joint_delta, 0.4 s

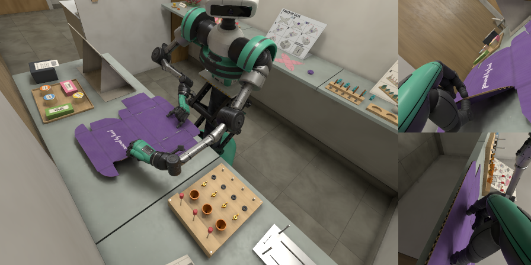R joints 37 38 -76 130 -8 -55 -9, 385 40 830, 77 -5 -63, 8 100 1, 54, tips 10 -1 125, 11 93 126, 6 43 73, -9 40 65, -21 39 58. L joints 54 16 -12 45 98 -72 -96, 665 126 871, 33 -58 -75, -15 75 -65, 0, tips 16 -33 108, 20 -47 106, 7 -44 66, -10 -40 59, -21 -40 53. Torso joints 237. Base. Camera 851 645 1574, -51 -46 -73, -74 66 11

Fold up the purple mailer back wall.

R503497497491510497496504t505497500i503504500m500500500r500500500l500500499 L459514521591516483436500t503486489i504517485m500499498r500499498l500499499 B500500500
